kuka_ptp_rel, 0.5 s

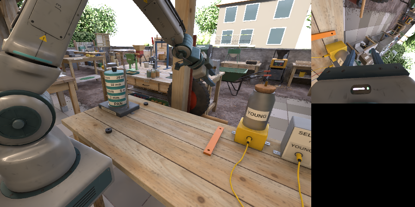R joints 23 26 0 107 62 -9 -1, 647 -285 249, 65 -43 -62, 74 22 63, 50. Torso joints 582. Base. Camera -32 -388 408, 79 46 -40, 50 -86 -1

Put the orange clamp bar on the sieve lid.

PTP_REL {A1 -3.32, A2 11.02, A3 -16.09, A4 -8.50, A5 -27.58, A6 20.20, A7 -30.62}
